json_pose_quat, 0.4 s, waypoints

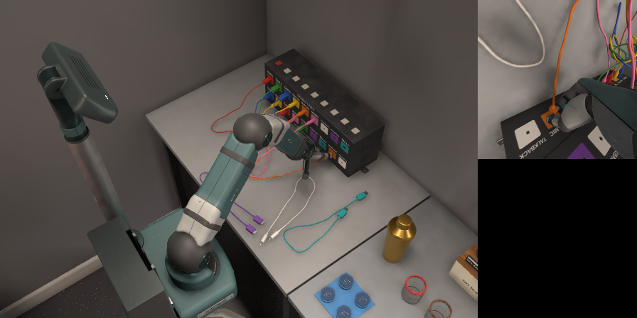R 693 203 55, 83 -31 -46, -1 83 -56, 1, tips 17 36 124, 16 59 125, 7 45 62. Base. Camera -115 -640 1497, 29 55 -78, 84 -54 -6
{"arm": {"position": [0.693, 0.203, 0.055], "rotation": [0.449, -0.141, 0.844, -0.258], "gripper": 0.001, "thumb": [0.017, 0.036, 0.124], "index": [0.016, 0.059, 0.125], "middle": [0.007, 0.045, 0.062]}, "base": [0.000, 0.000, 0.000]}

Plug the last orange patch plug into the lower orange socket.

{"arm": {"position": [0.699, 0.202, 0.058], "rotation": [0.451, -0.140, 0.843, -0.259], "gripper": 0.000, "thumb": [0.019, 0.060, 0.114], "index": [0.021, 0.034, 0.114], "middle": [0.007, 0.045, 0.063]}, "base": [0.000, 0.000, -0.001]}
